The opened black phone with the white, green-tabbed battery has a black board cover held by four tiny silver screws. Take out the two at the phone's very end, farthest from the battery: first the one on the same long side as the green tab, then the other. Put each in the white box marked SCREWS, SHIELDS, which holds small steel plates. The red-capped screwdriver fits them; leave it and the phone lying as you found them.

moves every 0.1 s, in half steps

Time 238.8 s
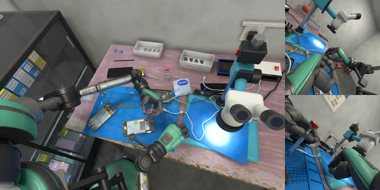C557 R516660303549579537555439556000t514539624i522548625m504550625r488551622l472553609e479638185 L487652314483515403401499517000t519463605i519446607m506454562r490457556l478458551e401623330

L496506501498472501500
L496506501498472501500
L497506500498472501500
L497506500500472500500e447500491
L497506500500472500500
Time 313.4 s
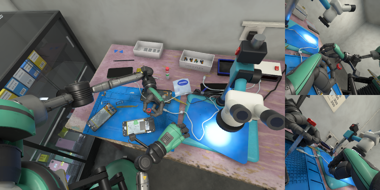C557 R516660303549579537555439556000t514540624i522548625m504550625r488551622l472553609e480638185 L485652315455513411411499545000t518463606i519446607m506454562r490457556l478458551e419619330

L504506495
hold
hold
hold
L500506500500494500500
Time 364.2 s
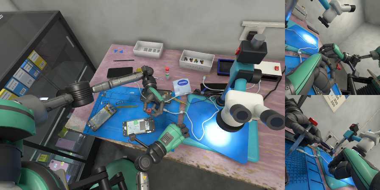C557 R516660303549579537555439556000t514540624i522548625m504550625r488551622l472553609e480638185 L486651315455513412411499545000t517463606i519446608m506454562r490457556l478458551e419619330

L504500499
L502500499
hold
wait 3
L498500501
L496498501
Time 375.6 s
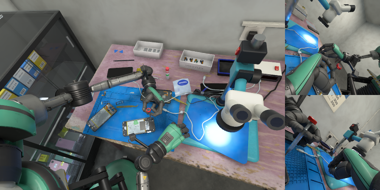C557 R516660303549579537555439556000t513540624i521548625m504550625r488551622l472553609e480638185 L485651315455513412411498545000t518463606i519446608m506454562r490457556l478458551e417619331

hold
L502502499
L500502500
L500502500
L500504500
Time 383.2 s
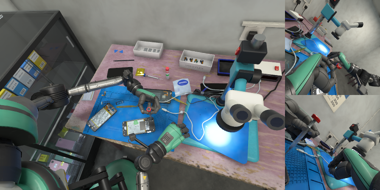C557 R516660303549579537555439556000t513540623i521548625m504550625r488551622l472553609e479638185 L486649315500513401400499500000t519463606i519446608m506454562r490457556l478458551e391621332

L500498500500536500500
L502498499500536500500
L502498499501538502500
L499500498501536502500
L499502498500528500500t501485492i504516489
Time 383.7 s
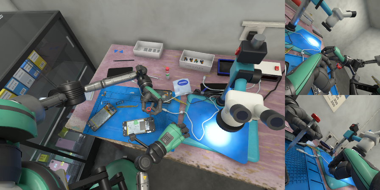C557 R516660303549579537555439556000t513540623i521548625m504550625r488551622l472553609e479638185 L485649315463513408407498537000t519463606i519446608m506454562r490457556l478458551e411620332

L500502500500520500500
L500504500
L499508498502504499500
Rt501502499 L499508498
hold
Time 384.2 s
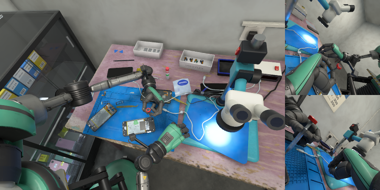C557 R516660303549579537555439556000t513540623i521548625m504550625r488551622l472553609e479638185 L485651315455513412411499545000t518463606i519446608m506454562r490457556l478458551e417619331

hold
L500500500
hold
hold
Ri501502500
Rt501503499
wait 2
L502500499
L503500498
L503500498
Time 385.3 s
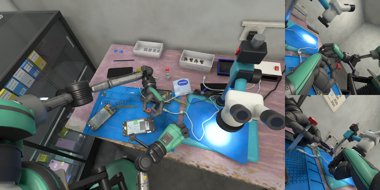C557 R516660303549579537555439556000t513539623i522548625m504550625r488551622l472553609e480638185 L485651315455513412411499545000t518463606i519446608m506454562r490457556l478458551e418619331

L503500498
L503498498
hold
hold
L500500500
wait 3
L500500500
hold
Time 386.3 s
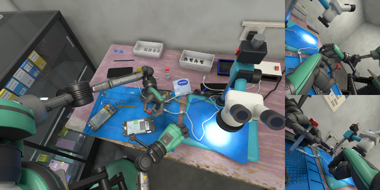C557 R516660303549579537555439556000t513539623i522548625m504550625r488551622l472553609e479638185 L486651315455513412411499545000t518463606i519446608m506454562r490457556l478458551e419619330

Ri500502500 L502502499
hold
L500502500
hold
L499502498
L499504498
L499506498
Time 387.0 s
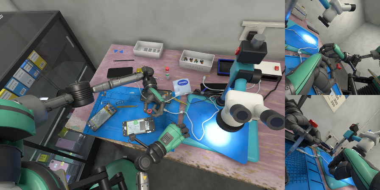C557 R516660303549579537555439556000t513539623i522548625m504550625r488551622l472553609e479638185 L486652314455513412411499545000t518463606i519446607m506454562r490457556l478458551e419619330

L500506500503500500500
L500506500
hold
hold
L497506500500492500500
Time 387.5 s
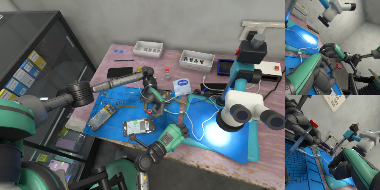C557 R516660303549579537555439556000t513539623i522548625m504550625r488551622l472553609e479638185 L486652314456515412411499545000t518463606i519446607m506454562r490457556l478458551e419619330

L498506501500484500500
L498506501498476501500
L497506500498472501500
L497506502500470500500e434506507
L497506502500470500500
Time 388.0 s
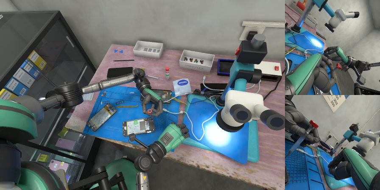C557 R516660303549579537555439556000t513539623i522548625m504550625r488551622l472553609e479638185 L487652314477515404403499523000t518463606i519446607m506454562r490457556l478458551e406621332

Ri500503500 L498506501498468501500
L498506501498468501500
L497506500498470501500
L497506500498470501500
L498506501498468501500
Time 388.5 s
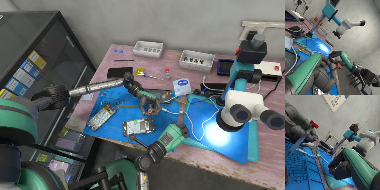C557 R516660303549579537555439556000t513539623i521548625m504550625r488551622l472553609e479638185 L488652314505514401400499495000t518463606i519446607m506454562r490457556l478458551e390622331

L498506501498468501500
L496506501500470500500
L497506500500470500500
L497506500500470500500
L497506500498470501500e456498482
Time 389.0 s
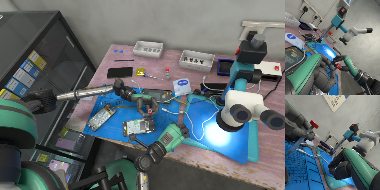C557 R516660303549579537555439556000t513539623i521548625m504550625r488551622l472553609e479638185 L488652315532515406405499468000t518463606i519446607m506454562r490457556l478458551e376622327

L497506500497470500500
L500506500499468498500
L500506500500468500500e463516458
L497504500498470501500
L497506500498470501500
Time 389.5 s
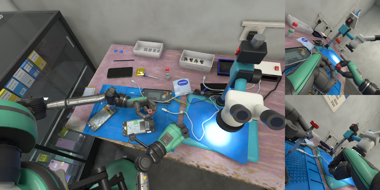C557 R516660303549579537555439556000t513539623i521548625m504550625r488551622l472553609e479638185 L489652315556514419418499443000t518463606i519446607m506454562r490457556l478458551e366624319

L498506501500468500500
L498504501499468498500
L497504500499470498500
L498506501500470500500
L498506501500470500500
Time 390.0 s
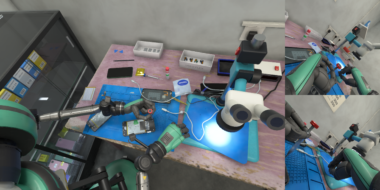C557 R516660303549579537555439556000t513539623i521548625m504550625r488551622l472553609e479638185 L490653316577514437437499422000t518463606i519446608m506454562r490457556l478458551e359627308

L497504500498468501500
L497506500497468500500
L498506501499470498500
L498504501500470500500
L498506501500468500500
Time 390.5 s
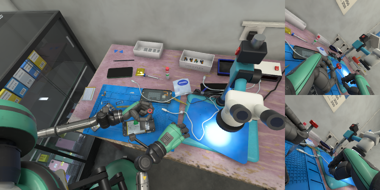C557 R516660303549579537555439556000t513539623i521548625m504550625r488551622l472553609e479638185 L490653317590514458458499409000t518463606i519446608m506454562r490457556l478458551e358632291

L498506501500470500500
L498506501498474501500
L500506500498480501500
L500506500500488500500
hold
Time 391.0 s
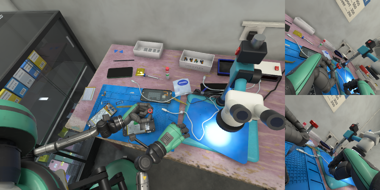C557 R516660303549579537555439556000t513539623i521548625m504550625r488551622l472553609e479638185 L490653317597514478478499403000t518463606i519446607m506454562r490457556l478458551e361635274

hold
L498502501
L498498501
L498496501
L500492500
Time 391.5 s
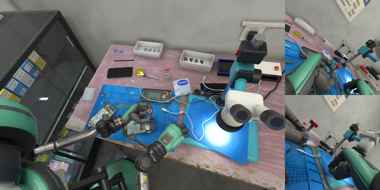C557 R516660303549579537555439556000t513539623i521548625m504550625r488551622l472553609e479638185 L490652317596514478478499403000t518463606i519446608m506454562r490457556l478458551e361635274

L500488500500508500500
L500488500500518500500
L500490503500528500500
L501492502500534500500
L500496500500536500500
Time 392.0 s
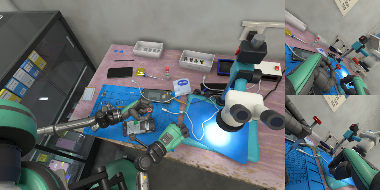C557 R516660303549579537555439556000t513539623i521548625m504550625r488551622l472553609e479638185 L490650317589514457457499410000t518463606i519446608m506454562r490457556l478458551e356631293

L500498500500536500500
L500498500500538500500e506472579
L501500502500538500500
L500500503501536502500
L500500503501536502500
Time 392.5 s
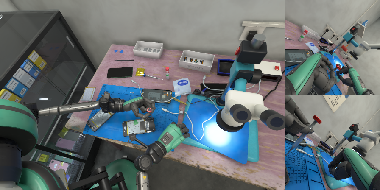C557 R516660303549579537555439556000t513539623i521548625m504550625r488551622l472553609e480638185 L489649316569514429429499430000t518463606i519446608m506454562r490457556l478458551e359624313

L500500500501538502500
L500500500500538500500
L501500502498536501500
L501500502500536503500
L500498500501536502500
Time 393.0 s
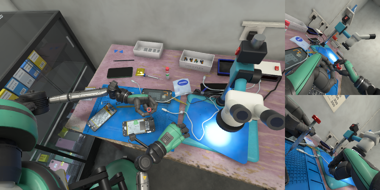C557 R516660303549579537555439556000t513539623i521548625m504550625r488551622l472553609e479638185 L488649315543513411410498456000t518463606i519446608m506454562r490457556l478458551e369621324

L500500500500536500500e549494532
L500500500500536500500
L501498502501536502500
L500500500501538502500
L500500500500538500500
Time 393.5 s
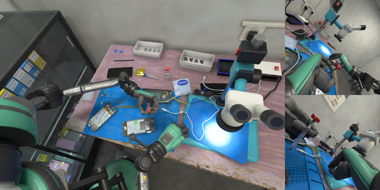C557 R516660303549579537555439556000t513539623i521548625m504550625r488551622l472553609e479638185 L487649315507513401400498493000t518463606i519446608m506454562r490457556l478458551e383621331

Ri500502500 L502498499500536500500
L502498499503536500500
L500498500503536500500
L500498500500536500500
L502500499500538500500
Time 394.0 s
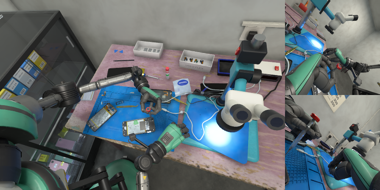C557 R516660303549579537555439556000t513539623i521548625m504550625r488551622l472553609e479638185 L485649315473513405404499527000t518463606i519446608m506454562r490457556l478458551e402621332

L502500499501536502500
L502500499501528502500
Ri501502500 L499502498500520500500
L499506498
L500508500
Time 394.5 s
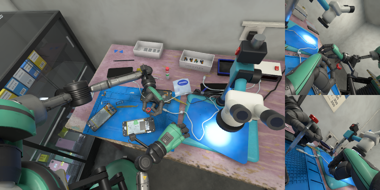C557 R516660303549579537555439556000t513539623i522548625m504550625r488551622l472553609e479638185 L485650315455513411411498545000t518463606i519446608m506454562r490457556l478458551e417619331

L500506500
hold
L499500498500502500500
L500500500
hold
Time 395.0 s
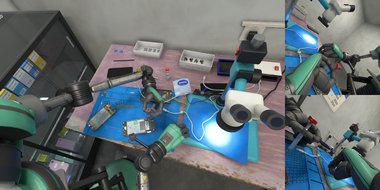C557 R516660303549579537555439556000t513539623i522548625m504550625r488551622l472553609e479638185 L485651315455513412411498546000t518463606i519446608m506454562r490457556l478458551e418619331

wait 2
L502500499
L503502498
hold
L502500499
L502500499
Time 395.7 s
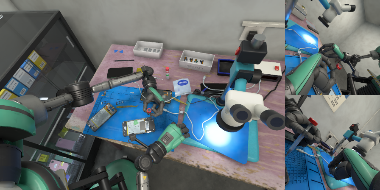C557 R516660303549579537555439556000t513539623i522548625m504550625r488551622l472553609e479638185 L485651315455513412411498545000t518463606i519446608m506454562r490457556l478458551e419619330

hold
hold
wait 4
Ri500502500 L500500497
hold
L500502500
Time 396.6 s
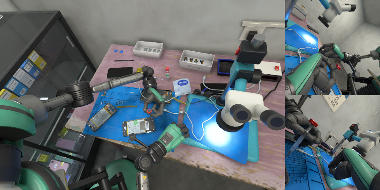C557 R516660303549579537555439556000t513539623i521548625m504550625r488551622l472553609e479638185 L486651314455513412411498545000t518463606i519446608m506454562r490457556l478458551e419619330

hold
L500502500
L500504500
L500506500502500499500
L500506497
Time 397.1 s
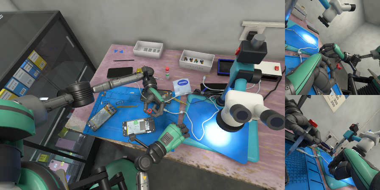C557 R516660303549579537555439556000t513539623i521548625m504550625r488551622l472553609e479638185 L486652314455514412411499545000t518463606i519446608m506454562r490457556l478458551e420619330

L499506498503500500500
hold
hold
L500506500
hold
hold
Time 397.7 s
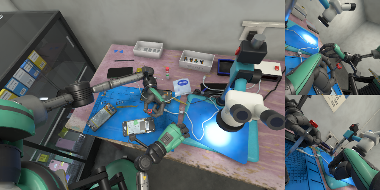C557 R516660303549579537555439556000t513539623i521548625m504550625r488551622l472553609e479638185 L486652314455515412411499545000t518463606i519446607m506454562r490457556l478458551e419619330

L497506500498492501500
L497506500498484501500
L498506501500476500500
L498506501500472500500e435508509
Ri500503500 L497506502500470503500
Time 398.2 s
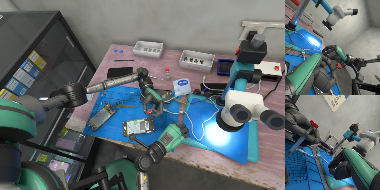C557 R516660303549579537555439556000t513539623i521548625m504550625r488551622l472553609e479638185 L487652314469515406405499531000t519463606i519446608m506454562r490457556l478458551e409621331

L497506502498470501500
L498506501498468501500
L497506500498468501500
L497506500500470500500
L497506500500470500500
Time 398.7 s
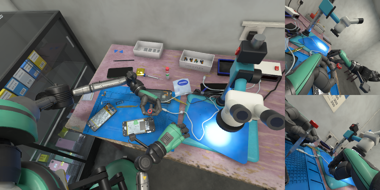C557 R516660303549579537555439556000t513539623i521548625m504550625r488551622l472553609e480638185 L487652314496515401400499504000t518463606i519446608m506454562r490457556l478458551e393622331

L498506501498470501500
L498506501498468501500
L496506501500468500500
L496506501500470500500e449496487
L497506500498470501500
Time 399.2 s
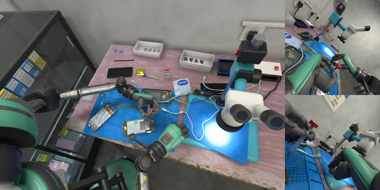C557 R516660303549579537555439556000t513539623i521548625m504550625r488551622l472553609e479638185 L488652315524515404403499476000t518463606i519446608m506454562r490457556l478458551e378622328

L499506498497470500500
L499506498499470498500
L499506498500470500500
L497506500498468501500e463514458
L498506501497468500500
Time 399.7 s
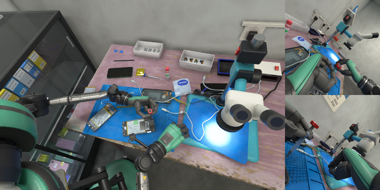C557 R516660303549579537555439556000t513539623i521548625m504550625r488551622l472553609e479638185 L489652315550514414414499450000t518463606i519446608m506454562r490457556l478458551e367623321

L497506500499470498500
L497506500500470500500
L498506501498470501500
L498504501498470501500
L497504500500468500500
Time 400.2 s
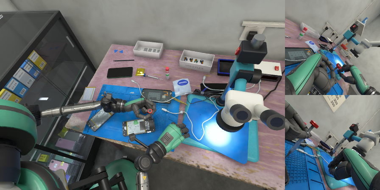C557 R516660303549579537555439556000t513539623i521548625m504550625r488551622l472553609e479638185 L489652316569514429429499430000t518463606i519446608m506454562r490457556l478458551e360626311

L499506498499468498500
L500506500499470498500
Ri501503500 L498506501500470500500
L498504501500468500500
L497504500498468501500
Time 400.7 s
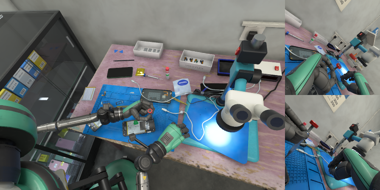C557 R516660303549579537555439556000t513539623i522548625m504550625r488551622l472553609e479638185 L490653316588514454453499411000t518463606i519446608m506454562r490457556l478458551e358631295

L497506500498470501500
Ri500503500 L498506501499470498500
L498506501499474498500
L500506500500480500500
L500506500500488500500
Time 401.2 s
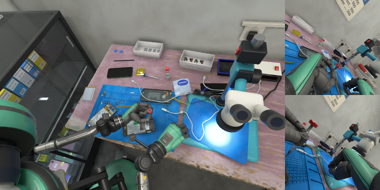C557 R516660303549579537555439556000t513539623i521548625m504550625r488551622l472553609e479638185 L490653317596513476476499403000t518463606i519446608m506454562r490457556l478458551e361635274

hold
hold
L498502501
L498498501
L500494500
